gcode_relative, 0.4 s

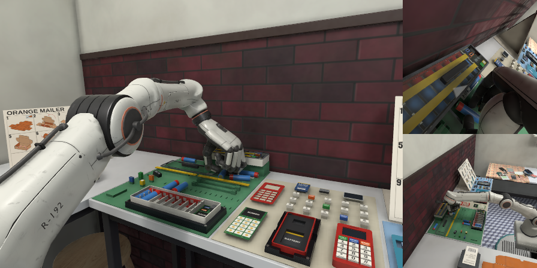R 804 101 4, -3 10 -99, 24 -97 -11, 6, tips 24 47 155, 25 87 157, 9 62 105, -14 57 93, -30 55 84. Base. Camera 97 -271 309, 83 53 -20, 53 -85 -3

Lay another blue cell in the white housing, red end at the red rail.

G91 G1 X0.0 Y0.0 Z0.0 A0.0 B0.0 C0.0 S0.0
M100 (thumb) 0.1 3.0 0.1
M100 (index) 0.8 -4.5 -0.6
